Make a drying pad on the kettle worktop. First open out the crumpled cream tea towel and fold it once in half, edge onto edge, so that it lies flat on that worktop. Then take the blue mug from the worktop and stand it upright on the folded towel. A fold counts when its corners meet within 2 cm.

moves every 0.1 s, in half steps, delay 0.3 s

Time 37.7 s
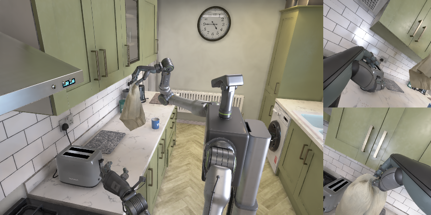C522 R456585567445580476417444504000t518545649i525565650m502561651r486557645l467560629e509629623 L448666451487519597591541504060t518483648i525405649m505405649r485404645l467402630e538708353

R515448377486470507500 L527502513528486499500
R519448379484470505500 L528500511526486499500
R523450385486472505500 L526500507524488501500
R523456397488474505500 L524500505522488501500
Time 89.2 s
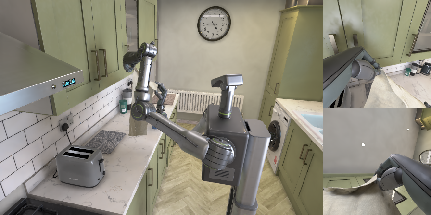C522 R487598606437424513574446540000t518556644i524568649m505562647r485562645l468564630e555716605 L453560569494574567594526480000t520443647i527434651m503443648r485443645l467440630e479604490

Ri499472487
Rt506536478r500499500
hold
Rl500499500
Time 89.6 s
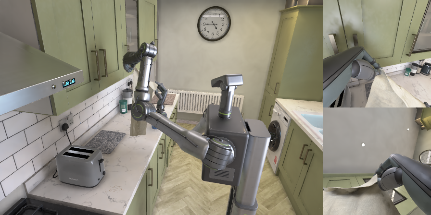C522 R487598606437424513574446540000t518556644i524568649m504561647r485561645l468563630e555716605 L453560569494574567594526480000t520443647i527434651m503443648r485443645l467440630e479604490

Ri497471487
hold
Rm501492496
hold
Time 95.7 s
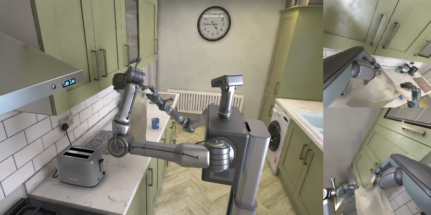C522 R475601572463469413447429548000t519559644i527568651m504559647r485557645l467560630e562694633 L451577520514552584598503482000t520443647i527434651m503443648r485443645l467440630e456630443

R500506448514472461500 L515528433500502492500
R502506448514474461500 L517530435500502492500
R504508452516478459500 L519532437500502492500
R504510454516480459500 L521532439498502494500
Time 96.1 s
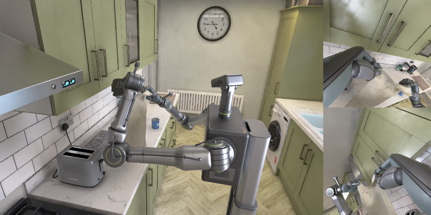C522 R475602564473479406429439534000t519559644i527568651m504559647r485557645l467560630e560689635 L453581510516551585598500481000t520443647i527434651m503443648r485443645l467440630e455633433

R504512456518482457500 L521534441498502494500
R506514458520484457500 L521534443498502494500
R508514460520488457500 L522536447498502492500
R510516462522490457500 L524538451498502492500
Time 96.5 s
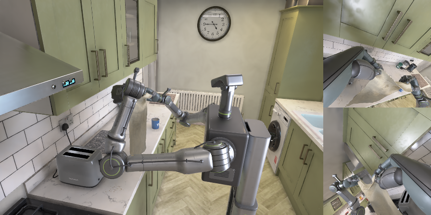C522 R475605555485493401411458517000t519560644i528569651m504559647r485557645l467560630e554681638 L456587499519550585598496480000t520443647i527434651m503443648r485443645l467440630e455637416

R511516468524494457500 L526538457498502492500
R513516473526496457500 L526540461496502492500
R515516481526500457500 L527540469
R515516485528504457500 L527540475496502494500
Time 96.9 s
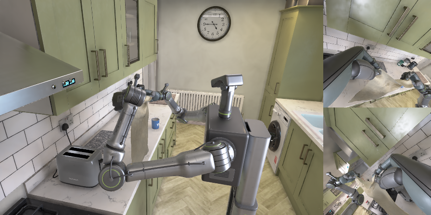C522 R476608549492506401402480507000t519560644i528569651m504559647r485557645l467560630e548674640 L459593491522549584598492480000t520443647i527434651m503443648r485443645l467440630e457640403

R514516493530508459500i495468485 L529538481496502494500
R516514497530512461500 L527538487496500494500
R516512505530514465500 L526534495496500494500
R516510509527514471500 L524530501496500494500
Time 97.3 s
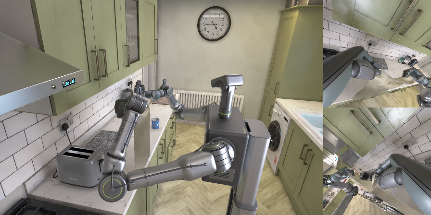C522 R478612546495520402400501505000t519560644i528569651m504559647r485557645l467560630e543667640 L463599487524550583597488479000t520443647i527434651m503443647r485443645l467440630e459643397

R514506511523514477500 L522522505494502496500
R512504509517512483500 L518514505494502496500
L512506505t505457473
R506500502506504494500 L506502500496500500500
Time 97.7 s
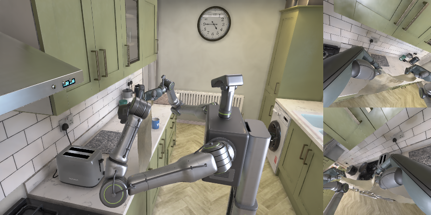C522 R480616547494538408403521515000t519560644i527569651m504559647r485557645l467560630e535655640 L467606486526550582597484480000t520443647i527434651m503443647r485443645l467440630e460647396

hold
R502498498 L504498498
L504498498500500500500
hold
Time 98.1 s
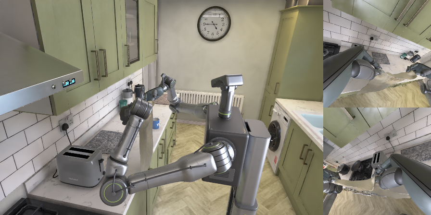C522 R481616548492543410406526521000t519560644i527569651m504559647r485557645l467560630e533653640 L469607486527552581596483479000t520443647i527434651m503444647r485443645l467440630e460647398

hold
hold
hold
hold
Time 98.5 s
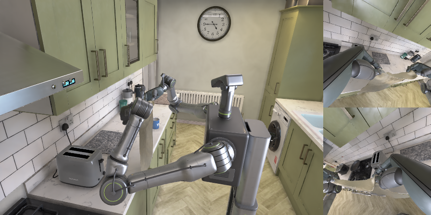C522 R481616548492544410406526521000t519560644i527569651m504559647r485557645l467560630e533653640 L469607486527552581596483480000t520443647i527434651m503444647r485443645l467440630e460647398

hold
hold
hold
hold
hold
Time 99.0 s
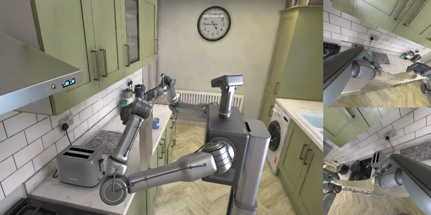C522 R481616548492544410406526521000t519560644i527569651m504559647r485557645l467560630e533653640 L469607486527552581596483479000t520443647i527434651m503444647r485443645l467440630e460647398

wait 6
R502506494 L500506494
R500514490500500498500 L500514490
R497528482 L497526482498500498500
R495538478500498496500m502491495 L495534476
R495546474500498494500 L495540472496500498500
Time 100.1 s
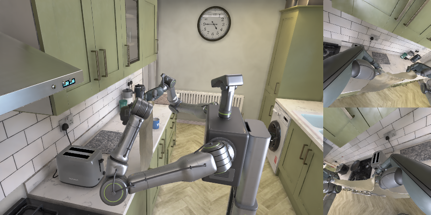C522 R481617548492544410406526521000t519560644i527569651m504559647r485557645l467560630e533653639 L469608486527552581596483480000t520443647i527434651m503444647r485443645l467440630e460647398

R495548474 L495544472
R495548474500500494500 L495544474496502498500
R495548474 L495544474
R495550474500500494500 L493544474496502500500
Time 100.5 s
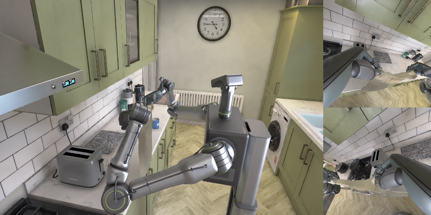C522 R480623545494544410406528520000t519560644i527569651m504559647r485557645l467560630e530660635 L468614483527553580596482480000t520443647i527434651m503444647r485443645l467440630e462651392

R493550474 L491544474496500500500
R489548475500500494500 L487544475
R485548477 L481542479496500500500
R471546483502500498500 L467540485496500502500
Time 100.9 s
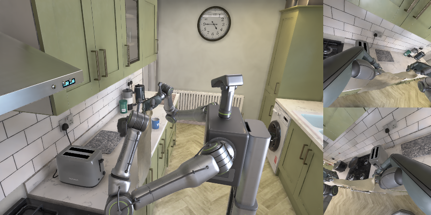C522 R478632540496544410407531520000t519560644i527569651m504559647r485557645l467560630e526670628 L466621479528555579596481479000t520443647i527434651m503444647r485443645l467440630e466657385

R454544490504500502500 L450538492496500504500
R436536501506500506500 L434534501496500508500
R424528509506500510500 L424530509496500510500
R415524516505500514500 L417524514495500512500
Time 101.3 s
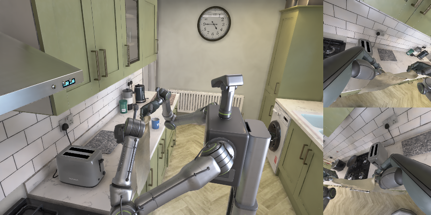C522 R475640537497544410408533520000t519560644i527569651m504559647r485557645l467560630e524680618 L462628475528556578596481480000t520443647i527434651m503444647r485443645l467440630e471663380

R413522520505500516500 L415524518495500512500
R413524520507502518500 L415524520495500514500
R415526520507502520500 L417528520493498514500
R417532518507502520500 L419534518495496514500
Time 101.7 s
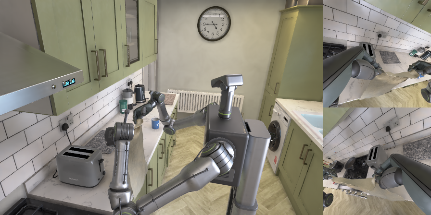C522 R462645538495546412406527519000t519560644i527569651m504559647r485557645l467560630e521687610 L449634477525559576597485479000t520443647i527434651m503444647r485443645l467440630e472670385

R419540518507502518500 L423540517495494514500
R425548517505502518500 L427548517497492514500
R429556517503502516500 L431554515499490514500
R435564515503502516500 L439562515501488514500
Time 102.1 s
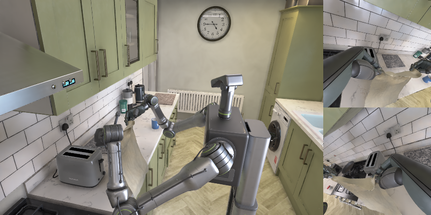C522 R447650542490549413403516520000t519560644i527569651m504559647r485557645l467560630e521691604 L435639480521563575598492480000t520443647i527434651m503444647r485443645l467440630e471675393

R441570513503502514500 L445570512499486512500
R449576512501502512500 L456576510497484512500
R460580510502502510500 L462582508498484510500
R468586509502502510500 L472584509498484510500
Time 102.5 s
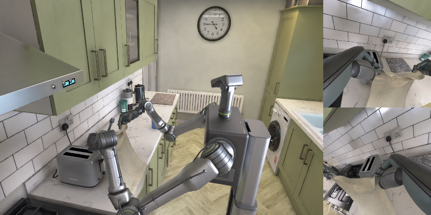C522 R434661544486550415402506520000t519560644i527569651m504559647r485557645l467560630e523699598 L421650482512565575599499485000t520443647i527434651m503444648r485443645l467440630e475686401

R478588507 L480586507498484510500
R486586503 L490582504498486510500
R494580502 L496576502498488508500
R498566500 L500562500500492506500
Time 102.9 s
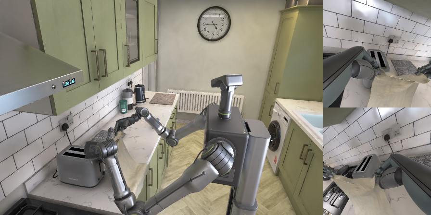C522 R428673546483550415402502521000t519560644i527569651m504559647r485557645l467560630e526704594 L415662484503566575600504493000t520443647i527434651m503444647r485443645l467440630e480694406

R500550500 L502548500500494504500
R502530502 L502530500
R502514500
hold
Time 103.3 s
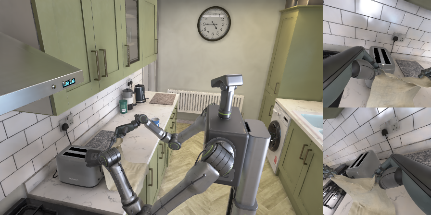C522 R426687546482550415402501521000t519560644i527569651m504559647r485557645l467560630e532711589 L414676484495567574600508499000t520443647i527434651m503444647r485443645l467440630e490706410

hold
hold
hold
hold
R502496502500500502500 L504498502
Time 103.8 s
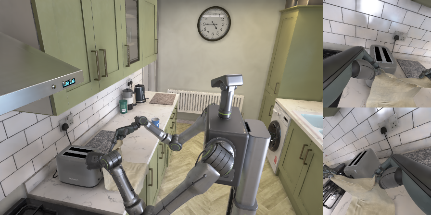C522 R426689546482550415402501521000t519560644i527569651m504559647r485557645l467560630e533712589 L414678484495567574600509500000t520443647i527434651m503444647r485443645l467440630e491708411

R504496504 L502498504
hold
L502496502
R502498500
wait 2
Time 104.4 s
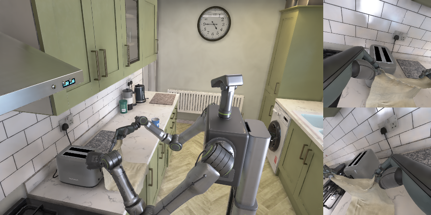C522 R426689547482550415402500521000t519560644i527569651m504559647r485557645l467560630e533712589 L414678485495567574600508500000t520443647i527434651m503444647r485443645l467440630e491708412

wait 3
R504482500 L504484498
R504464498500500498500 L504466498500502498500
R506440498500500496500 L504440498
R508422498500500494500 L506424498500504496500
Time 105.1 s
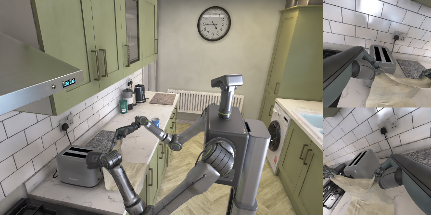C522 R426689547482550415402500521000t519560644i527569651m504559647r485557645l467560630e533712589 L414677485495567574600508500000t520443647i527434651m503444647r485443645l467440630e491708412

R514412499498500494500 L512412497500506494500
R522408495498498494500 L520410495500508490500
R532410493498498492500 L530410493501508488500
R540412492498500492500 L536412492503510486500
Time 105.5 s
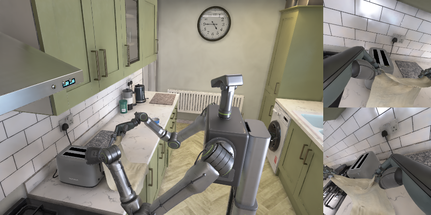C522 R427680547483550415402502521000t519560644i527569651m504559647r485557645l467560630e530708591 L414668485497567574600507498000t520443647i527434651m503444647r485443645l467440630e486703411

R546414490498500490500 L540412490503510486500
R548416490498500490500 L542416490503510486500
R546422490498498490500 L540420490501510486500
R542430492498498492500 L538428490501510486500
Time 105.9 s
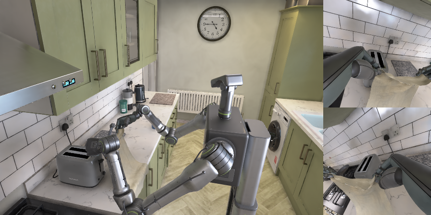C522 R432666546485550415403507521000t519560644i527569651m504559647r485557645l467560630e524701596 L419654484505566575600500493000t520443647i527434651m503444647r485443645l467440630e477691407

R534442494498498494500 L532440491501508488500
R526454495498500496500 L526454495
R518472497 L516472497500504494500
R510484496
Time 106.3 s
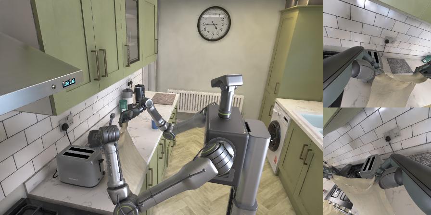C522 R439653544487550414403512521000t519560644i527569651m504559647r485557645l467560630e520694601 L426642482514565575599493488000t520443647i527434651m503444647r485443645l467440630e471680402

hold
hold
hold
hold
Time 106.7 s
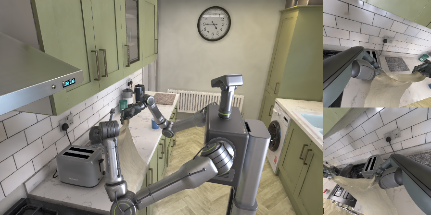C522 R441649543488549414403514521000t519560644i527569651m504559647r485557645l467560630e519690603 L428637482517564575599490486000t520443647i527434651m503444647r485443645l467440630e468674400

hold
hold
hold
hold
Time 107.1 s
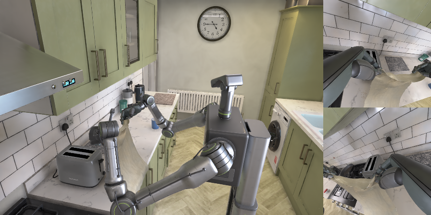C522 R441649543488549414403514521000t519560644i527569651m504559647r485557645l467560630e518690603 L428637482517564575598489486000t520443647i527434651m503444647r485443645l467440630e468674400

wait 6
R494498502 L494498502
R484500503 L484500503
R472500507 L474500505500498500500
R466502508 L466502506
R468500509 L468500507500496500500
R474500505500500500500 L474500507
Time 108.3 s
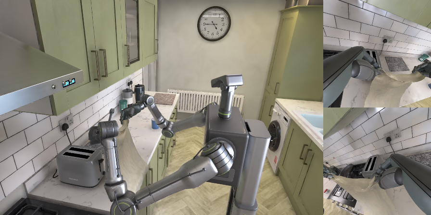C522 R440649544488549414403514521000t519560644i527569651m504559647r485557645l467560630e518690603 L427637482517564575598489486000t520443647i527434651m503444647r485443645l467440630e468674401

R486498503
hold
L500498500
hold
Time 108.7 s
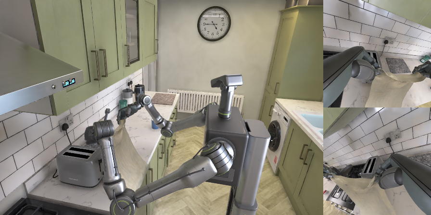C522 R434649545489549414403514521000t519560644i527569651m504559647r485557645l467560630e516688602 L421638483517564575599489487000t520443647i527434651m503444647r485443645l467440630e467673403

hold
hold
hold
hold
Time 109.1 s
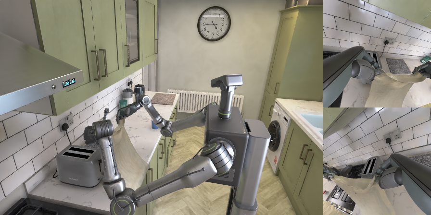C522 R434649545489549414403514521000t519560644i527569651m504559647r485557645l467560630e516688601 L420638483516564575599489488000t520443647i527434651m503444647r485443645l467440630e467673404

hold
hold
hold
R494508502 L494508500500498502500
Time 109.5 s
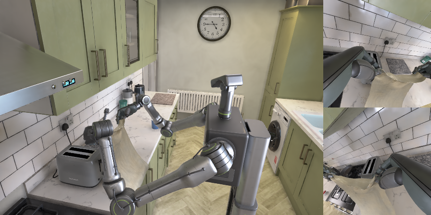C522 R434649545488549414403514521000t519560644i527569651m504559647r485557645l467560630e516688601 L420638483516564575599489488000t520443647i527434651m503444647r485443645l467440630e467673404

R482520503502500504500 L484520503500496504500
R468538507502500506500 L470538507498494508500
R458552510502500508500 L460552510498492510500
R456564510502500510500 L460564510498492510500
R460572508501500512500 L464572508498490510500
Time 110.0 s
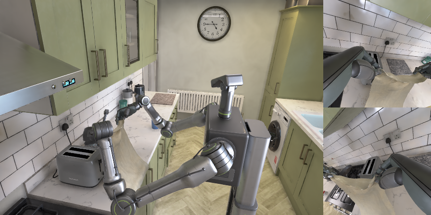C522 R431652546488550414403512521000t519560644i527569651m504559647r485557645l467560630e516690600 L418641484513564575599491490000t520443647i527434651m503444647r485443645l467440630e468676405

R470578507501502512500 L474576507497492512500
R482580505502502510500 L486580503497492512500
R494582502502502508500 L500582502497492512500
R506582500502502508500 L512584499499492512500
